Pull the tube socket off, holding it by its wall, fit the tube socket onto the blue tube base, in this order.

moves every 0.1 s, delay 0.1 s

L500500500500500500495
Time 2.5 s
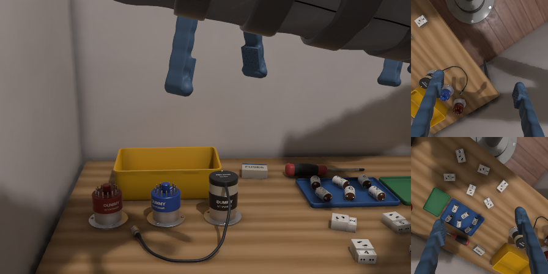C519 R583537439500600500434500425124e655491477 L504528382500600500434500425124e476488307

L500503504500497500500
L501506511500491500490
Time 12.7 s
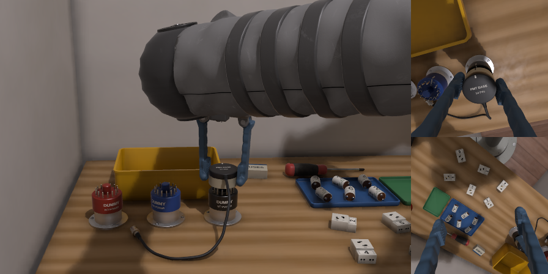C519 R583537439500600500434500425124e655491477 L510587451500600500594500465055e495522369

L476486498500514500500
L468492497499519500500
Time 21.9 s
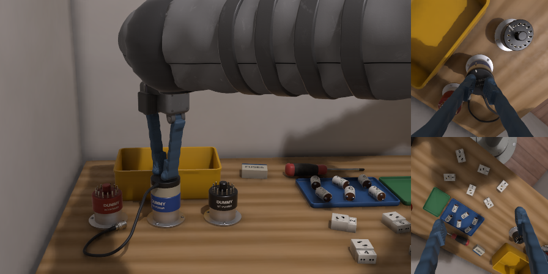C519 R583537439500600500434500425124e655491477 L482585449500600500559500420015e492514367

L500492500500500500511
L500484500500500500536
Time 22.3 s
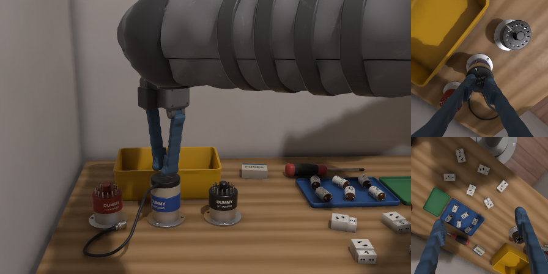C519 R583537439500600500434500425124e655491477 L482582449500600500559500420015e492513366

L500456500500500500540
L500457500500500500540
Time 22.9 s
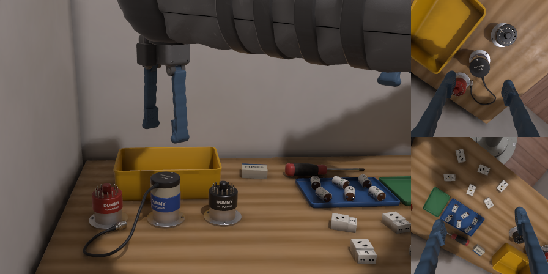C519 R583537439500600500434500425124e655491477 L482564449500600500559500420084e491502366

L500498500
hold
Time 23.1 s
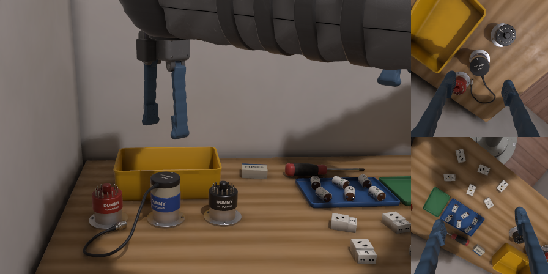C519 R583537439500600500434500425124e655491477 L482562449500600500559500420084e491501366

hold
hold
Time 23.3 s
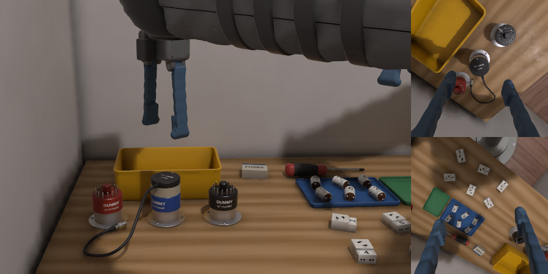C519 R583537439500600500434500425124e655491477 L482562449500600500559500420084e491501366

hold
hold
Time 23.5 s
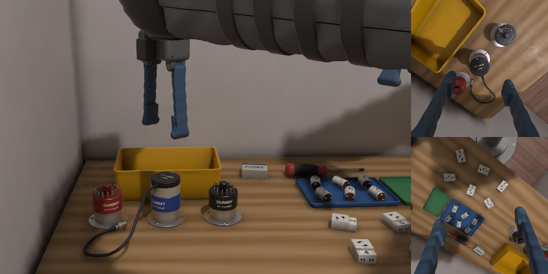C519 R583537439500600500434500425124e655491477 L482562449500600500559500420084e491501366

hold
hold
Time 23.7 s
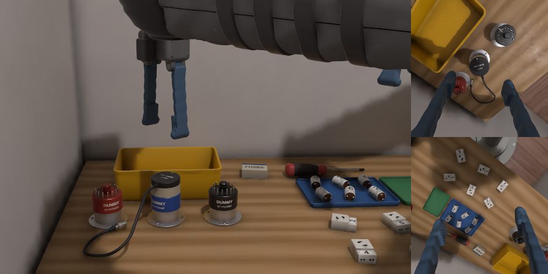C519 R583537439500600500434500425124e655491477 L482562449500600500559500420084e491501366

done
